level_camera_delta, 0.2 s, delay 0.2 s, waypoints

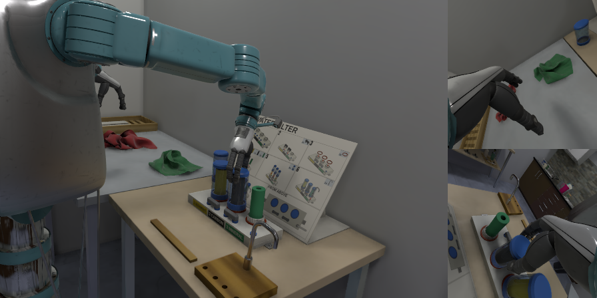R 70 342 934, -1 100 0, -39 0 -92, 62, tips 15 8 124, 21 85 125, 4 85 125. L -395 234 1243, 0 100 0, -55 0 -84, 96, tips 15 12 123, 21 -106 124, 4 -106 125. Base. Camera 480, 2 28 96, 100 -7 0

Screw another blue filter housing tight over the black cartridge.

R501500500500500499494t500504500i500496500m500496500 L500500500 B500500500
